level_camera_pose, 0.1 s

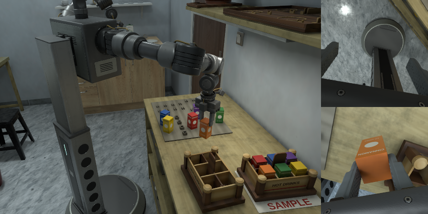R 206 591 986, 0 100 0, 71 0 -70, 42. L -310 354 1562, 0 100 0, 69 0 -72, 110. Base. Camera 770, -1 46 89, 100 2 0
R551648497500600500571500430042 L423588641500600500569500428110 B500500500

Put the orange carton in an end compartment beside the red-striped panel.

R547643483500600500559500419033
